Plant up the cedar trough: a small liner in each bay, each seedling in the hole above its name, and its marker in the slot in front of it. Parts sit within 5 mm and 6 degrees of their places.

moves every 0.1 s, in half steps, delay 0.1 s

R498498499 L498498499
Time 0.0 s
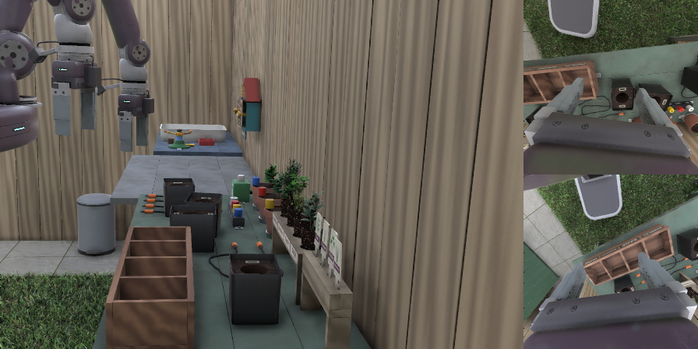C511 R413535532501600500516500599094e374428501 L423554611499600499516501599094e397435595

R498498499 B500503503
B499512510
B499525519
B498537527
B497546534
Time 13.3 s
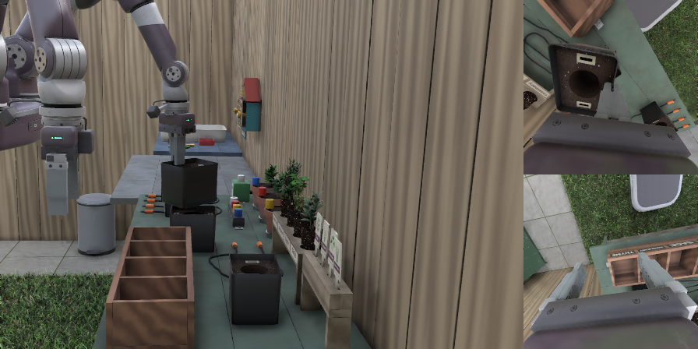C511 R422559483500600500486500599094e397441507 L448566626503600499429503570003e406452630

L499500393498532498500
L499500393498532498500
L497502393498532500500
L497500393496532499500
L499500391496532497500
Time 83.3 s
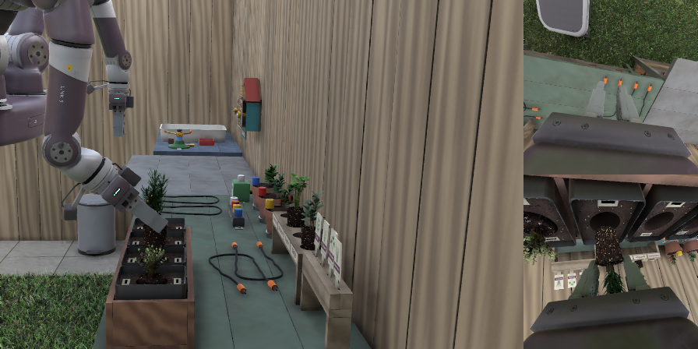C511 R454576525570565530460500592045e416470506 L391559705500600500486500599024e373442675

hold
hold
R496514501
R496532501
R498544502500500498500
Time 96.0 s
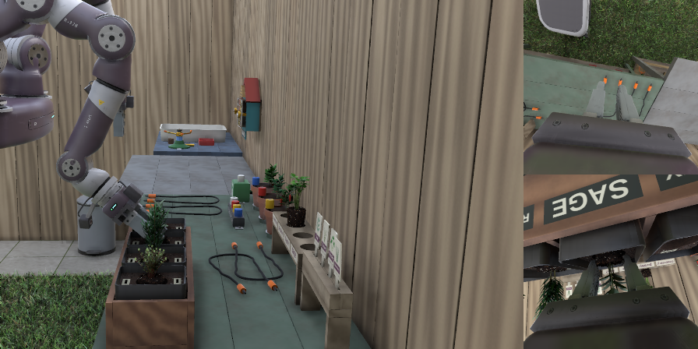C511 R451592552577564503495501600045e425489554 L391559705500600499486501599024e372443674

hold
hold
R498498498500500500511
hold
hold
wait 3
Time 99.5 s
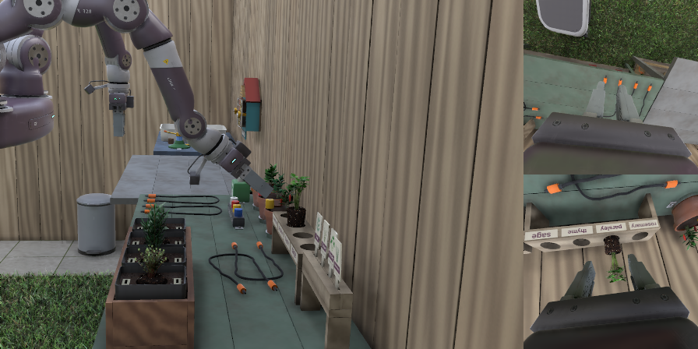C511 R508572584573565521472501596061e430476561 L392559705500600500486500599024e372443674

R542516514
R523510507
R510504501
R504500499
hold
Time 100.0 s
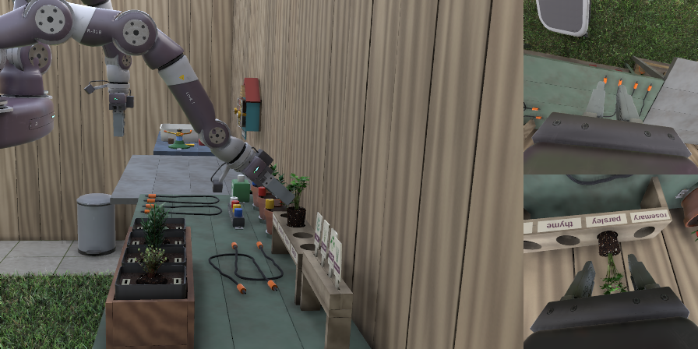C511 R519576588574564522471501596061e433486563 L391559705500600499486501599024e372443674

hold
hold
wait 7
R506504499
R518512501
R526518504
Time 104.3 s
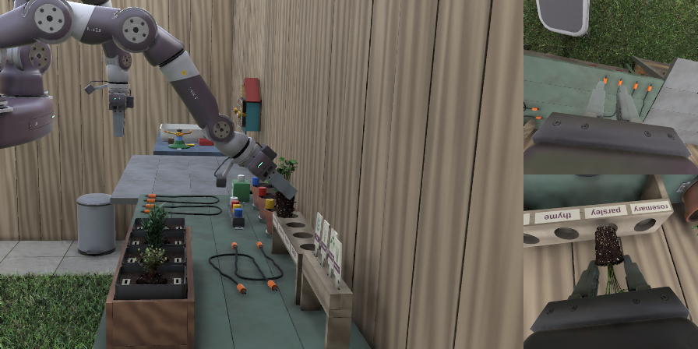C511 R519573587573564522471500596045e433482562 L392559705500600499486501599024e372443674

R396492475
R394494479
R393494483500498500500
R393496487e477466509 Le500500498
R392498491500500502500
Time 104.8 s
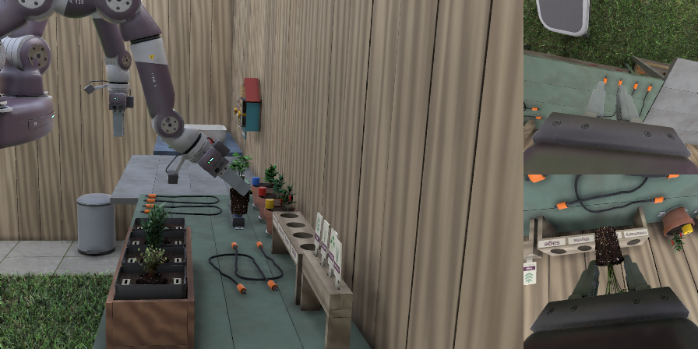C511 R488570581573564523471500596045e423467562 L391559705500600499486501599024e372443674

R392500493500502502500
R392502493
R392502493
R398506494
R412514496
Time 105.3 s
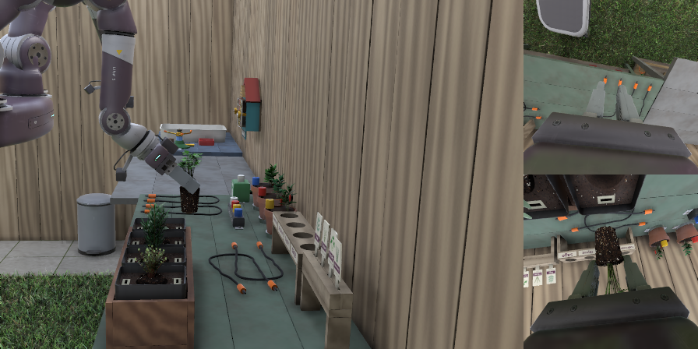C511 R462570580573565522471500596045e417464566 L391559705500600499486501599024e372443674

R436522495
R460526496
R480522497
R492512497
hold
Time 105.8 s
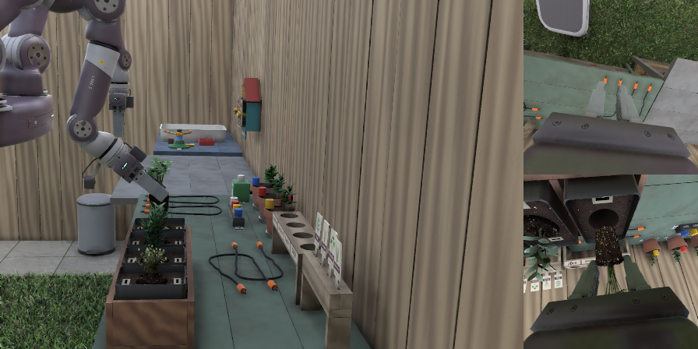C511 R447575580573565522471500596045e414470573 L391559705500600499486501599024e372443674

R498500498
hold
hold
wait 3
R499510496
R497524495
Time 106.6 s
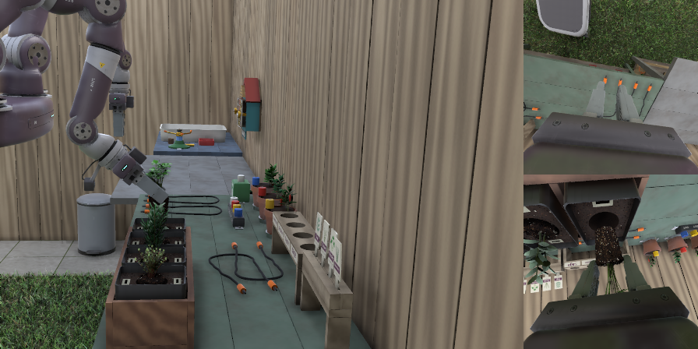C511 R447576580573565522471500596045e414472573 L391559705500600499486501599024e372443674

R496534497
R498538498498498500500
R498540498
R496540497
R496534497
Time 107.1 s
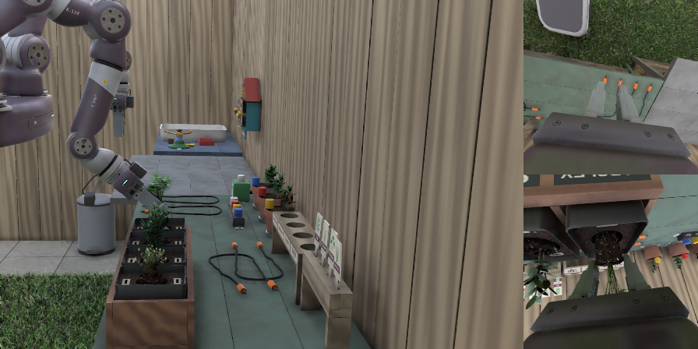C511 R447586580573565522471501596045e417481574 L392559705500600499486501599024e372443674

R496528497
R498518498
R498508498
hold
hold
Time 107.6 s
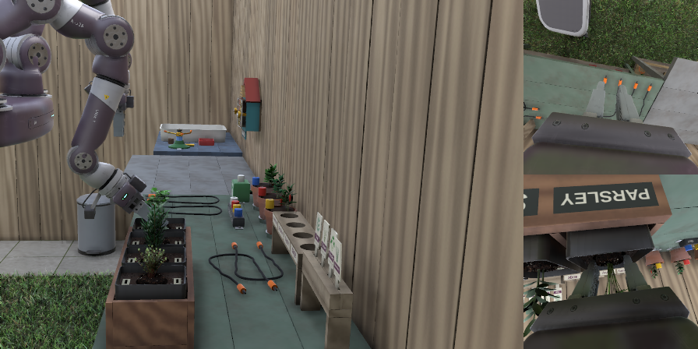C511 R447592580573565522471501596045e418488575 L392559705500600499486501599024e372443674

R496498497502500500510
hold
hold
hold
hold
hold
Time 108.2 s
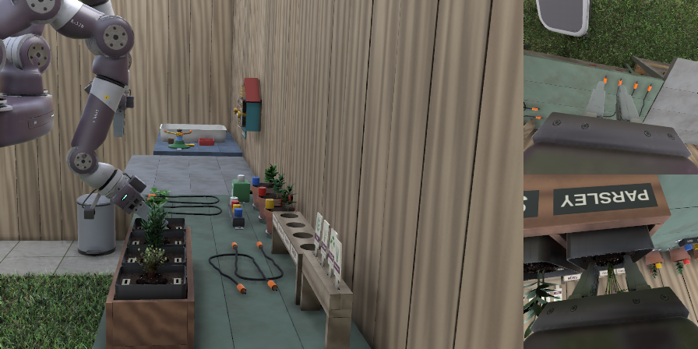C511 R447593580573565522471500596055e418488575 L392559705500600499486501599024e372443674

hold
hold
hold
hold
R493488495
R483474492
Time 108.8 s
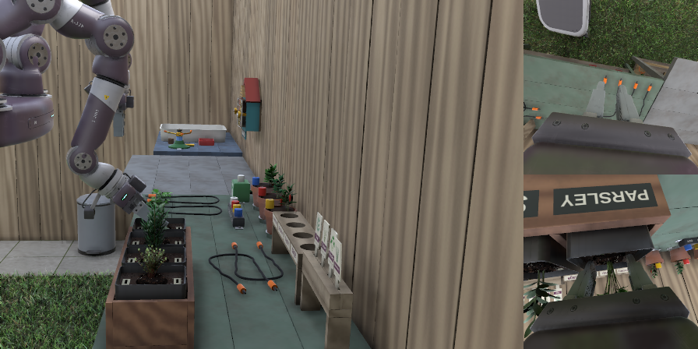C511 R447592580573565522471500596055e418487575 L392559705500600499486501599024e372443674

R475454490
R471440490
R479424491
R491412495
R496414497
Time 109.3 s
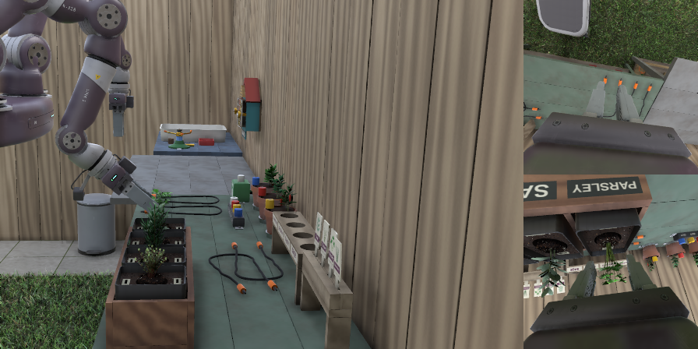C511 R441577578573565523470500596055e412469573 L391559705500600499486501599024e372443674

R500426498
R500446498
R500464498
R500480498
hold
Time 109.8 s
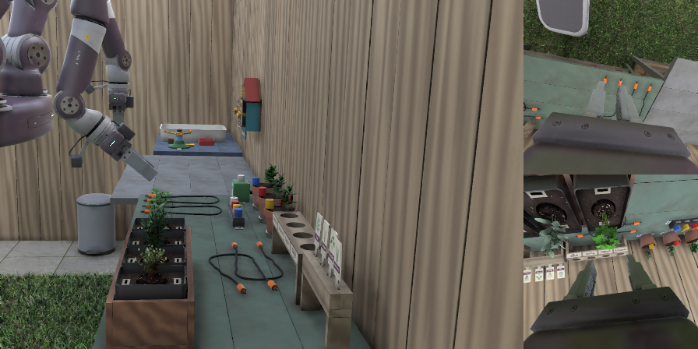C511 R441562578573565522470500596055e406456570 L391559705500600499486501599024e372443674

hold
hold
hold
B500499500
B498492500
B493478499
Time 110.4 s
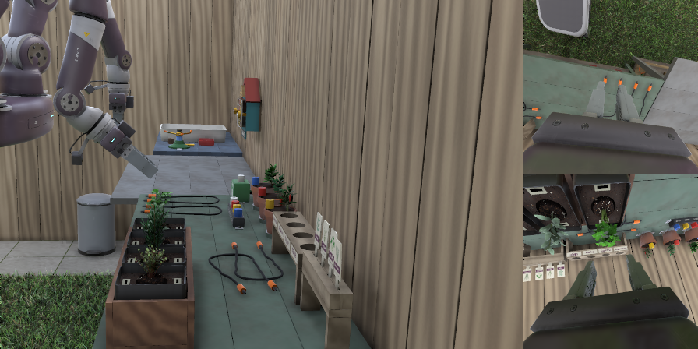C511 R441561578573565522471500596055e406455570 L391559705500600499486501599024e372443673

B489464499
B486453498
B484447498
B484447498
B486453498
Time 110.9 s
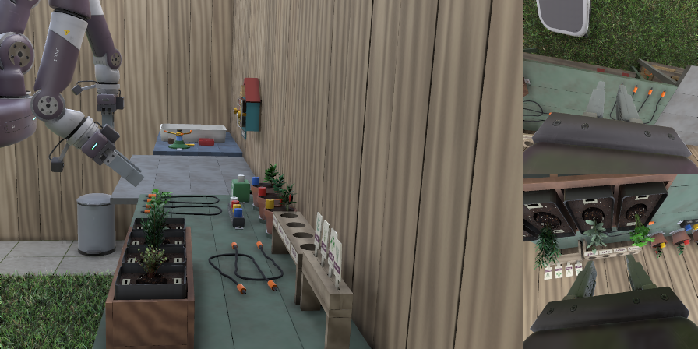C511 R437561552573565522471500596055e403455548 L388559680500600500487500599024e369443652

B489464498
B494478499
L501504510500500500500
L501504508
hold
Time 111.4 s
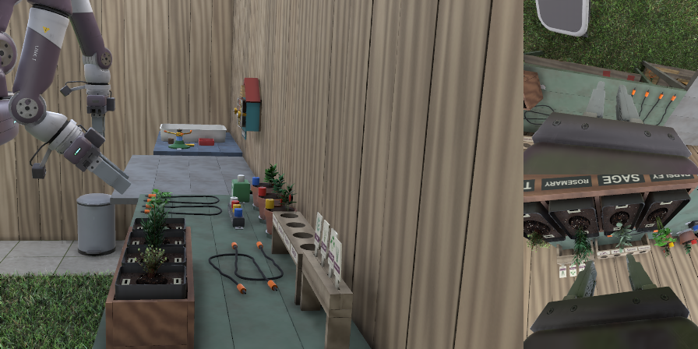C511 R435561539573565522471500596055e400455532 L387559667500600500487500599024e367443636

hold
hold
L497494492
hold
hold
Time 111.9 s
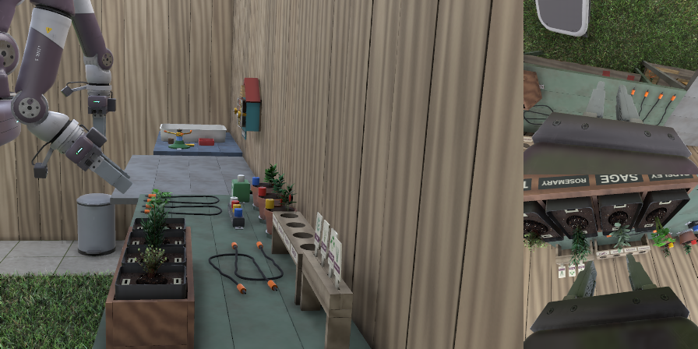C511 R436561539573565522472500596055e400455531 L387559667500600500487500599024e367443636

hold
hold
R501484496
R509468495
R529460492500502500500
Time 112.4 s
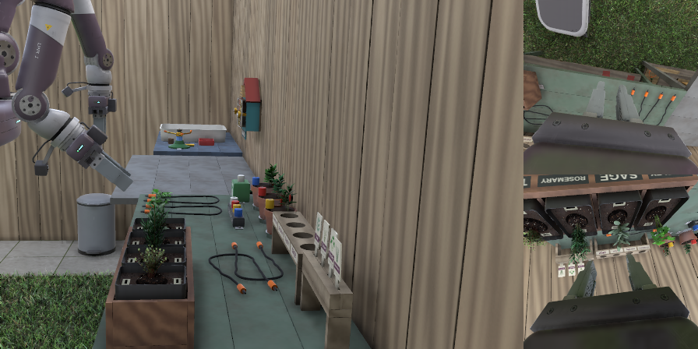C511 R437558539573565522471500596055e399452530 L387559667500600500487500599024e367443636

R554462487500504500497
R579478484500504498500
R597494480500506498497
R604506479500506500500
R604510479500506500497
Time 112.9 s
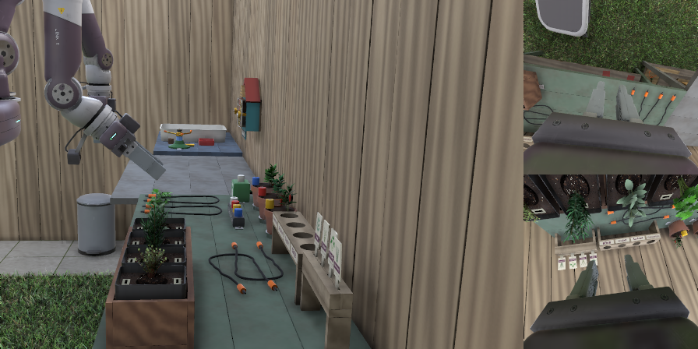C511 R459554535574565519475500597049e404449521 L387559667500600500487500599024e367443636

R602510479500506498500
R600510479500506498500
R600510479500506498500
R599510481500506498500
R599510481502508498500
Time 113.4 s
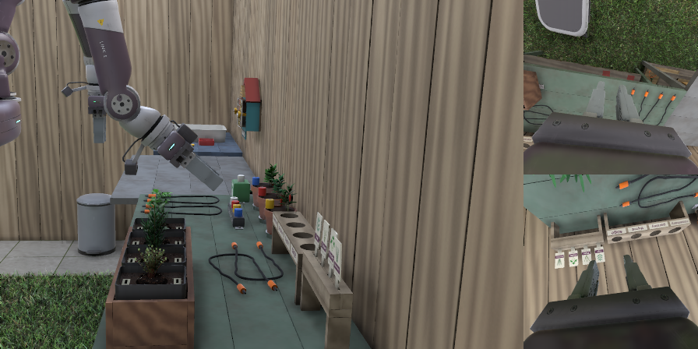C511 R484557531575564515480500598046e413455517 L387559667500600500487500599024e367443636

R601510481502508498500
R601512481500506498500
R599516485500504498500
R592520490500504498500
R581522494
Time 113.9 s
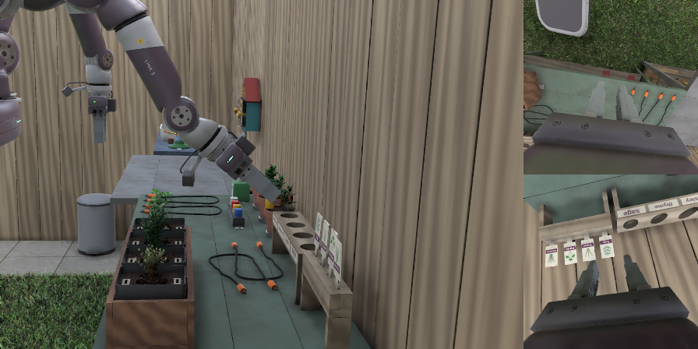C511 R515562526577563511486500599046e426472513 L387559667500600500487500599024e367443636

R561520500500502498500
R542516501
R524510503
R510504501
R502500500
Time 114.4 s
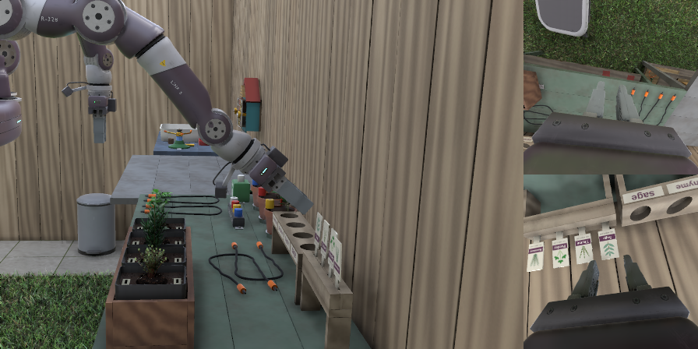C511 R526566526577563510487500599046e430482513 L387559667500600500487500599024e367443636

hold
R498500500
hold
hold
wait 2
R506506497
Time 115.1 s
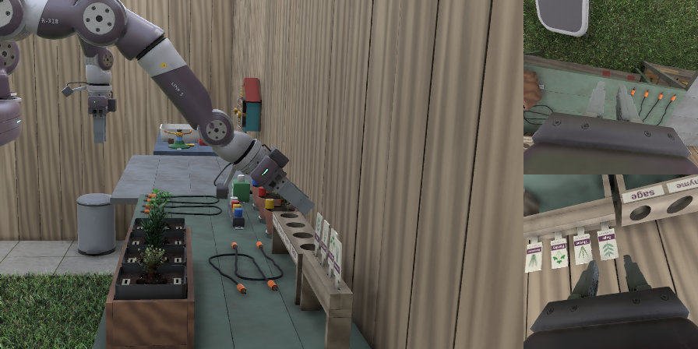C511 R526566526577563510487500599046e430483514 L387559667500600500487500599024e367443636

R515514496502502500500
R522520499
R526520501500500500500
R522520501
R518514500
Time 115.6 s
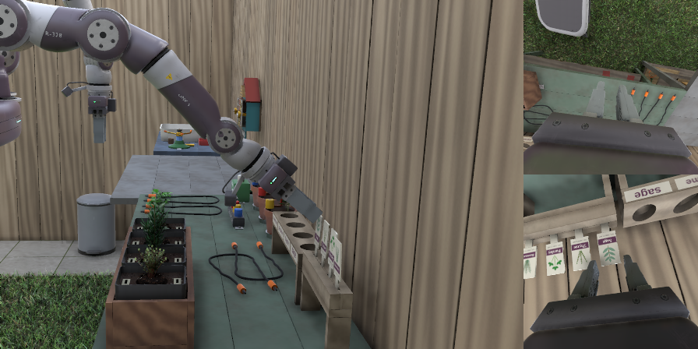C511 R531570526577563510487500599046e432490514 L387559667500600500487500599024e367443636

R512508500
R504504501
hold
hold
R498498498500500500497
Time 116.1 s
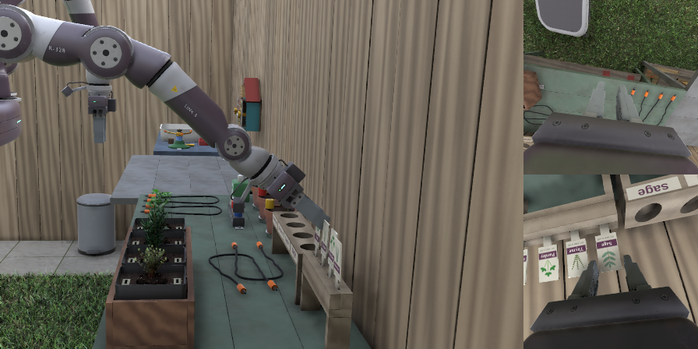C511 R534573527577563510487500599046e433496514 L387559667500600500487500599024e367443636

R498498498500500500496
hold
R496498498500500500497
hold
R498498498500500500497
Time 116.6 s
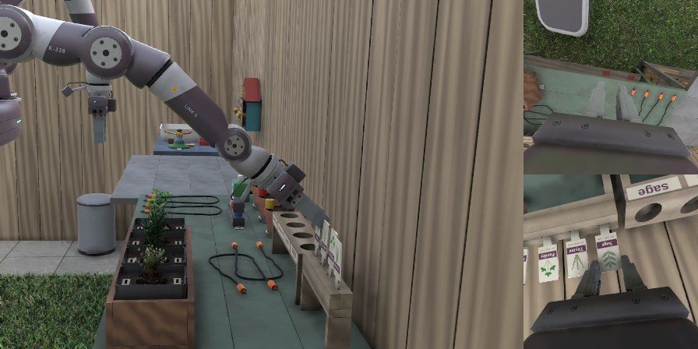C511 R534573526577563510487500599039e433496514 L387559667500600500487500599024e367443636

hold
hold
hold
hold
R498482498
R498464498
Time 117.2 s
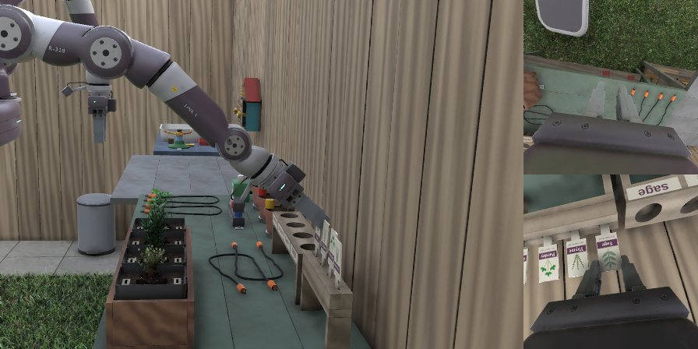C511 R534572526577563510487500599038e433495514 L387559667500600500487500599024e367443636

R498446498
R492438497
R469436494
R443440491
R425440488
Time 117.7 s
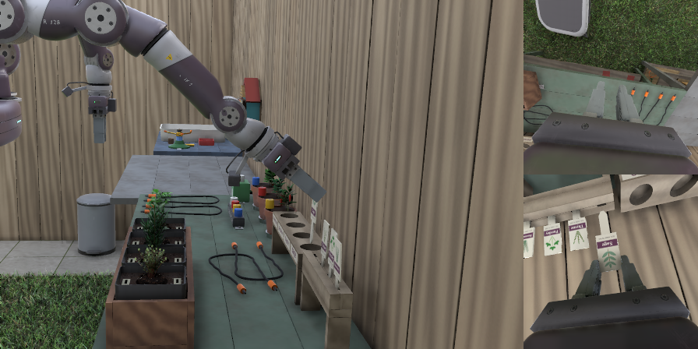C511 R530558526577563510487500599038e431482513 L387559667500600500487500599024e367443636

R413442489
R404448498
R401458505500500500500
R399472517
R398484527502500500500
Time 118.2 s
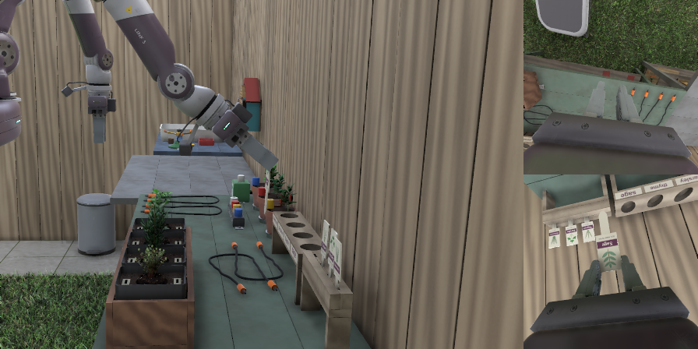C511 R505544526578562510487500599038e418457513 L387559667500600500487500599024e367443636

R399490533
R398494537500500498500
R398498537
R398498537500498498500
R396498539
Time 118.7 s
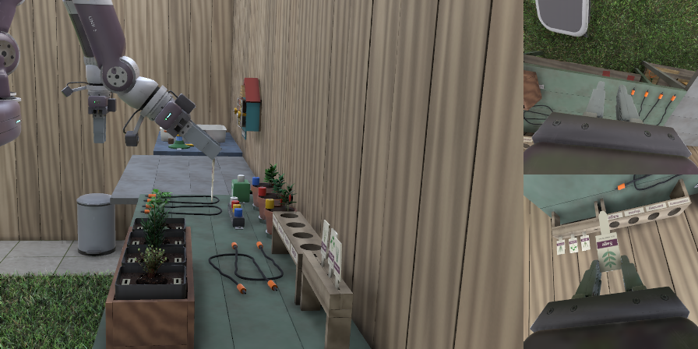C511 R475542537579561511487500599038e402444521 L387559667500600500487500599024e367443636

R396498539
R398498537500500498500e457482539
R401498536e458486541 Le502498502
R412500529
R425504521
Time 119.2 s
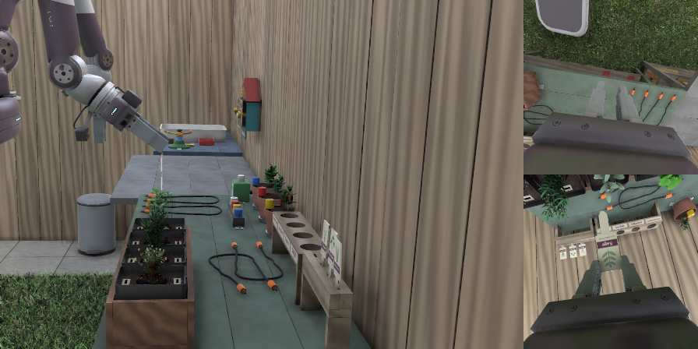C511 R451542546580560511487500599038e392440529 L387559667500600500487500599024e367443636

R442504513
R459510507
R467528506
R471552504
R483572504
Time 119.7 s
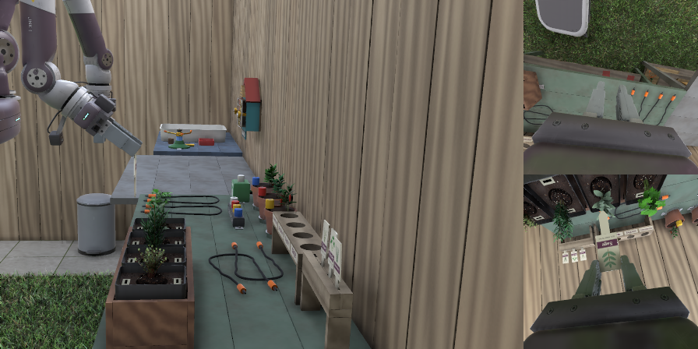C511 R438548550580560511487500599038e386445538 L387559667500600500488500599024e367443636

R496582499
R500570498
R501550496
R499530496
R498514498
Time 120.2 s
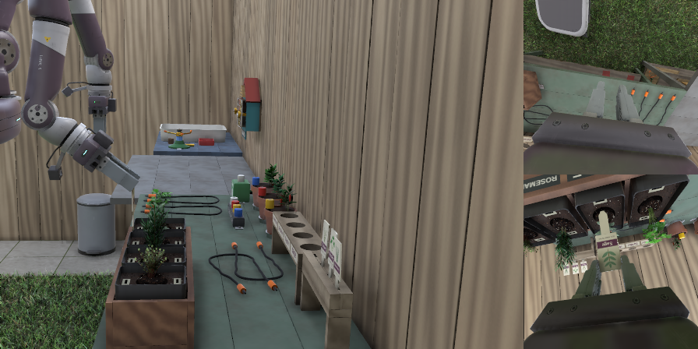C511 R438564550579560511487500599038e392460546 L387559667500600500487500599024e367443636

R498504500500500498500
hold
hold
hold
hold
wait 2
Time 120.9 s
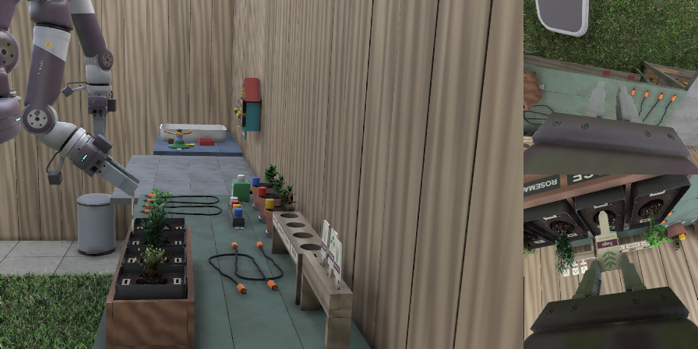C511 R438565550580559511486500599038e393462547 L387559667500600500487500599024e367443636

R504510497 Le497506496
R511520495
R509522495
R502522496
R498530498
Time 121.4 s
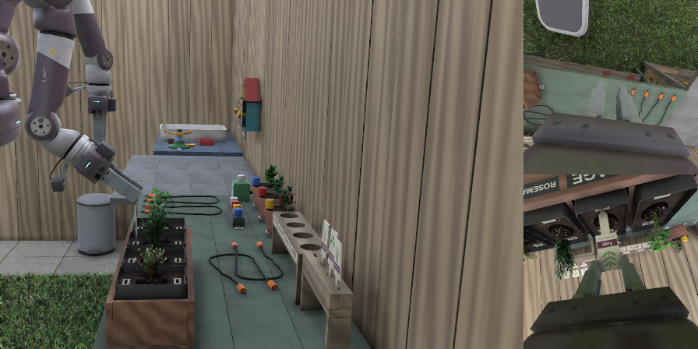C511 R440570550580559511487500599038e396467547 L387559667500600500487500599024e367443635

R496534499
R496536499
R498536498
R499526496
R499514496
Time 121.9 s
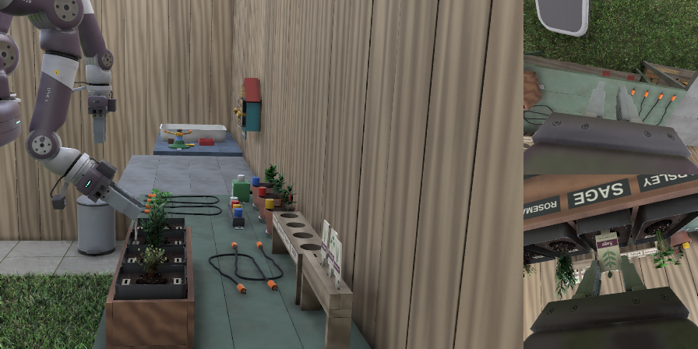C511 R439579550580559511486500599038e397476550 L387559667500600500487500599024e367443635

hold
hold
R496498498
hold
R498498498500498500509
hold
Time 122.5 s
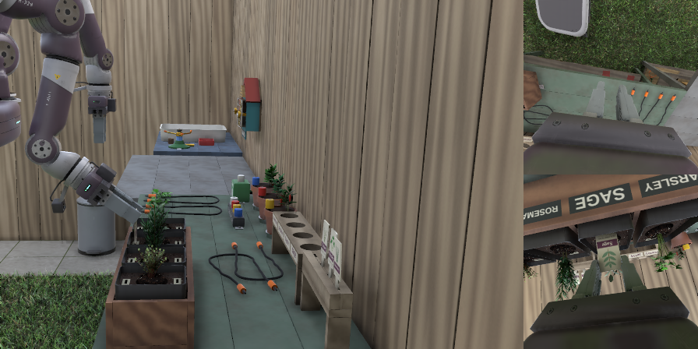C511 R439580550580559511486500599038e398478550 L387559667500600500487500599024e367444635

hold
hold
hold
hold
hold
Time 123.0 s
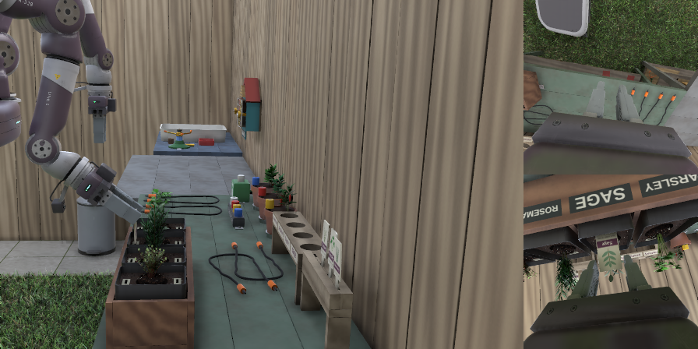C511 R439580550580559512486500599047e398478550 L387559667500600500487500599024e367444635

hold
hold
hold
hold
hold
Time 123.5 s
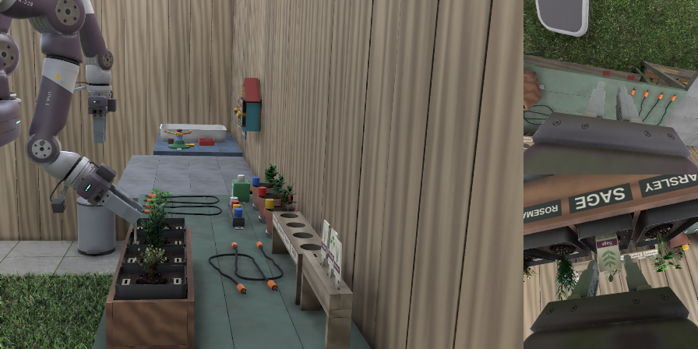C511 R439580550580559512486500599047e398478550 L387559667500600500487500599024e367444635

hold
R498496498
R494482497
R490464497
R488440496
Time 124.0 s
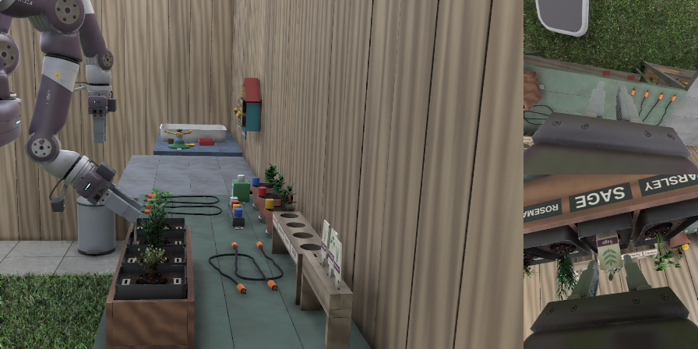C511 R439578550580559512485500599047e397474549 L387559667500600500487500599024e367444635

R493418495
R507408489
R527414479
R555438463500502500500
R577464449
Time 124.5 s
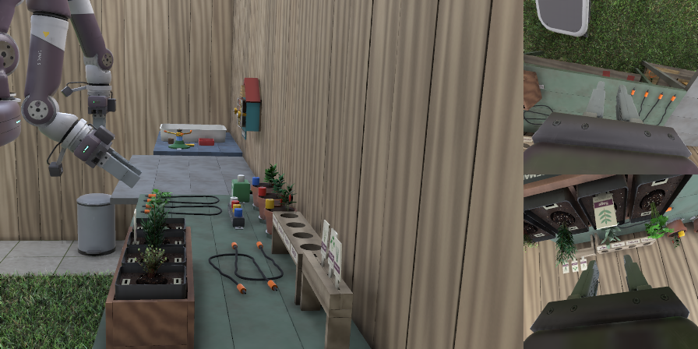C511 R440558548580559512485500599047e393455540 L387559667500600500487500599024e367444635

R590484443500500502500
R593494439
R593498439
R591498439500502502500
R591496439
